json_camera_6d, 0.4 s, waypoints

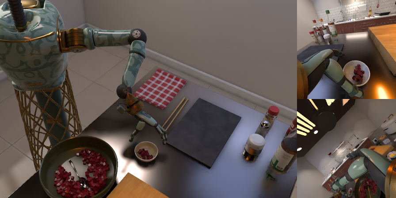R -493 -81 792, 94 -28 18, 32 62 -72, 81, tips 13 -10 103, 18 89 104, 3 90 105. L -3 155 1049, -7 99 15, -100 -8 3, 81, tips 13 20 98, 18 -99 98, 3 -100 100. Camera 891, 4 -72 -69
{"right": {"position": [-0.493, -0.081, 0.792], "rotation": [-0.091, -0.734, -0.673, 0.316, 0.619, -0.719], "gripper": 0.081, "thumb": [0.013, -0.010, 0.103], "index": [0.018, 0.089, 0.104], "middle": [0.003, 0.090, 0.105]}, "left": {"position": [-0.003, 0.155, 1.049], "rotation": [-0.038, 0.146, -0.989, -0.997, -0.078, 0.027], "gripper": 0.081, "thumb": [0.013, 0.020, 0.098], "index": [0.018, -0.099, 0.098], "middle": [0.003, -0.100, 0.100]}}

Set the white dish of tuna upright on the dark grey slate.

{"right": {"position": [-0.494, -0.081, 0.792], "rotation": [-0.092, -0.734, -0.673, 0.316, 0.619, -0.719], "gripper": 0.081, "thumb": [0.013, -0.010, 0.103], "index": [0.018, 0.089, 0.104], "middle": [0.003, 0.090, 0.105]}, "left": {"position": [-0.008, 0.192, 1.053], "rotation": [-0.036, 0.145, -0.989, -0.997, -0.080, 0.024], "gripper": 0.081, "thumb": [0.013, 0.020, 0.098], "index": [0.018, -0.099, 0.098], "middle": [0.003, -0.100, 0.099]}}
